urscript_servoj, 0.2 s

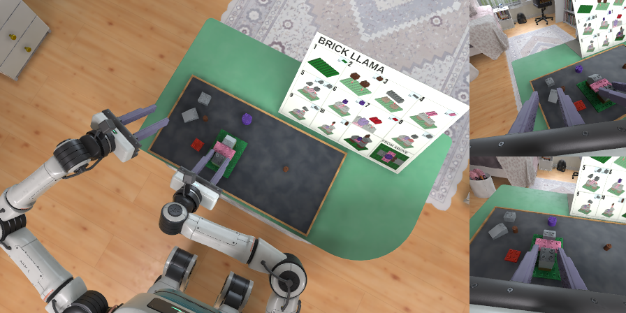R joints 102 -9 -87 82 -129 97 93, 556 107 877, 77 -8 -63, -10 -99 0, 41. L joints 103 70 -75 104 -91 64 15, 585 298 966, 73 -31 -61, -39 -92 0, 41. Torso joints 136. Camera 418 -13 1877, 16 8 -98, 40 -92 -1
servoj([1.7756, -0.1556, -1.5182, 1.4342, -2.2576, 1.7001, 1.6187]) # right
rq_move(173) # right
servoj([1.8042, 1.2173, -1.3174, 1.8148, -1.5872, 1.1225, 0.2583]) # left
rq_move(173) # left
set_torso([0.136])

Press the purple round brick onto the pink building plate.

servoj([1.7787, -0.1554, -1.5151, 1.4303, -2.2547, 1.7003, 1.6138]) # right
